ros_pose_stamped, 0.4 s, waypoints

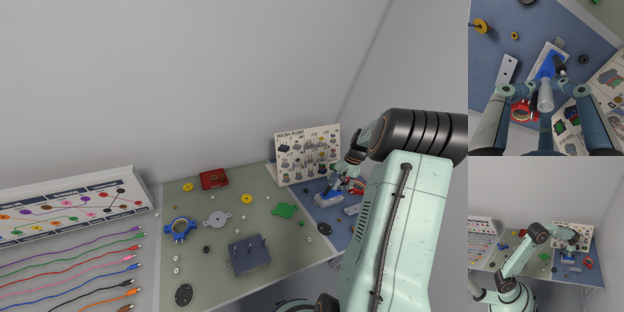R 354 -431 123, -1 1 -100, 100 -1 -1, 16, tips 0 -17 146, 13 7 146, -14 7 147. Base. Camera 52 183 700, 73 -24 -64, -32 -95 0
pose: {position: {x: 0.3535, y: -0.4314, z: 0.1230}, orientation: {x: -0.712, y: -0.702, z: 0.001, w: 0.007}}
gripper: {position: 0.0157}
thumb: {thumb_x: 0.0000, thumb_y: -0.0170, thumb_z: 0.1457}
index: {index_x: 0.0133, index_y: 0.0070, index_z: 0.1463}
middle: {middle_x: -0.0135, middle_y: 0.0074, middle_z: 0.1470}
base: {forward: 0.0000, left: 0.0000, turn_left: 0.000}

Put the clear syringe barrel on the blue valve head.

pose: {position: {x: 0.3541, y: -0.4295, z: 0.0950}, orientation: {x: -0.712, y: -0.702, z: 0.002, w: 0.001}}
gripper: {position: 0.0009}
thumb: {thumb_x: 0.0000, thumb_y: -0.0079, thumb_z: 0.1414}
index: {index_x: -0.0015, index_y: 0.0007, index_z: 0.1383}
middle: {middle_x: 0.0013, middle_y: -0.0013, middle_z: 0.1383}
base: {forward: 0.0000, left: -0.0005, turn_left: 0.000}
